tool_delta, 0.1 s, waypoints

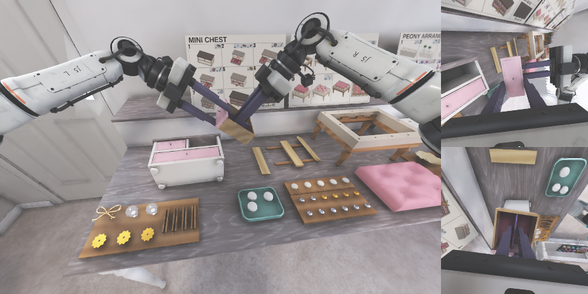R 58 248 407, -56 83 1, -1 1 -100, 17. L 0 222 389, 82 57 -1, 57 -82 0, 49. Base. Head 0 42. Camera 488, 0 67 74, 100 0 0

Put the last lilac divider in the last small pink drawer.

R500500466500499501500 L500501500500500500490 B500500500 E499499
